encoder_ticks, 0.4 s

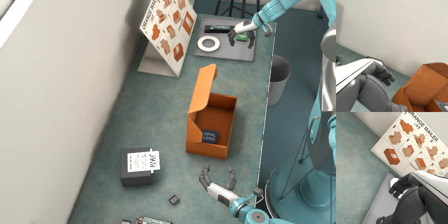R joints 98 80 -87 134 55 -71 64, 471 -318 897, 0 0 -100, 100 -8 0, 59, tips 15 10 124, 21 84 126, 4 84 125. L joints -30 69 36 112 145 -35 4, 465 343 963, 16 -95 -26, -99 -17 0, 58, tips 15 -10 124, 22 -84 126, 5 -84 125. Torso joints 205. Base. Camera 429 959 2114, 18 -57 -80, -97 -24 -5
3157,2962,1061,3575,2676,1243,2781,59,15,10,124,21,84,126,4,84,125,1701,2828,2462,3319,3702,1647,2088,58,15,-10,124,22,-84,126,5,-84,125,205,0,0,2048

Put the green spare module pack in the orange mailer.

3106,3086,1055,3466,2725,1407,2593,59,15,10,124,21,83,126,4,85,125,1701,2828,2463,3319,3701,1647,2088,58,15,-10,124,22,-84,126,5,-83,125,205,0,0,2048
